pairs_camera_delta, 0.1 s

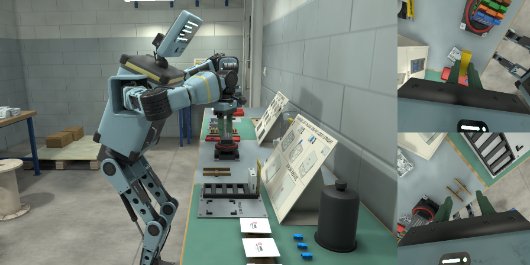R 107 -4 1253, 1 97 24, -54 21 -81, 56. L 163 -119 1635, 2 97 24, -100 3 -4, 19. Base. Camera 506, -1 -97 -24

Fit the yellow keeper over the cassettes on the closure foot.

R: position x=+0 y=+0 z=+0 | L: position x=-12 y=+3 z=-61 rotation rx=-0.1 ry=+2.3 rz=+0.8 grip=-19 | base forward=+0 left=+0 turn_left=+0.0
